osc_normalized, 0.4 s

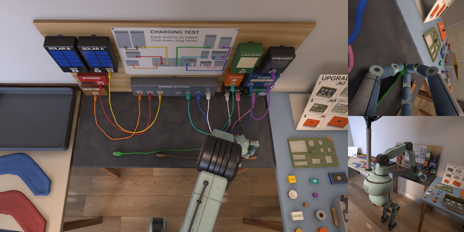R 479 -320 777, 18 -79 -58, -79 -47 40, 9, tips 0 -14 145, 7 4 143, -12 9 145. Base. Camera 178 31 1877, 35 2 -94, 9 -100 1

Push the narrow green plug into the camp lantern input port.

[-0.014, 0.009, 0.069, 0.000, 0.000, 0.000, 1.00, 0.000, 0.000, 0.000, 0.000, 0.000, 0.000, 0.002, -0.009, -0.002, 0.000, 0.000, 0.000]
